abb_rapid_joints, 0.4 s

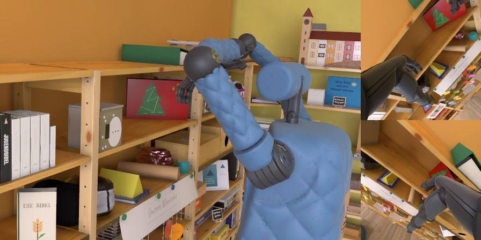R joints 147 54 -93 111 106 -98 58, 359 -243 417, 0 0 -100, 100 0 0, 96, tips 17 -13 122, 29 106 124, 6 107 125, -18 107 121. L joints 147 22 -88 110 104 -89 75, 328 26 401, 12 10 -99, -97 22 -10, 78, tips 17 1 124, 28 -94 125, 6 -94 125, -17 -94 121. Torso joints 734. Camera -234 1415 594, 40 -90 -17, -91 -41 6
T_ROB_R: MoveAbsJ [147.4,53.7,-93.5,111.1,106.0,-97.7,58.2], vmax, fine, tool0;
T_ROB_R: g_MoveTo 96.0;
T_ROB_R: Set_thumb [16.8,-12.7,121.9];
T_ROB_R: Set_index [29.1,105.9,123.5];
T_ROB_R: Set_middle [5.6,107.0,124.6];
T_ROB_R: Set_ring [-18.0,106.8,121.1];
T_ROB_L: MoveAbsJ [147.0,22.1,-88.2,110.0,104.4,-88.7,74.6], vmax, fine, tool0;
T_ROB_L: g_MoveTo 78.2;
T_ROB_L: Set_thumb [17.1,0.9,124.0];
T_ROB_L: Set_index [27.8,-93.6,124.8];
T_ROB_L: Set_middle [5.6,-94.1,124.6];
T_ROB_L: Set_ring [-16.8,-94.1,121.0];
Set_torso [734.4];

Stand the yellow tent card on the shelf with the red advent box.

T_ROB_R: MoveAbsJ [147.4,53.7,-93.4,111.2,106.0,-97.7,58.2], vmax, fine, tool0;
T_ROB_L: MoveAbsJ [140.9,23.7,-92.9,119.8,89.4,-77.9,67.4], vmax, fine, tool0;
T_ROB_L: g_MoveTo 69.4;
T_ROB_L: Set_thumb [17.0,-0.4,123.7];
T_ROB_L: Set_index [27.6,-92.7,124.4];
T_ROB_L: Set_middle [5.6,-93.1,124.6];
T_ROB_L: Set_ring [-17.0,-93.4,121.0];
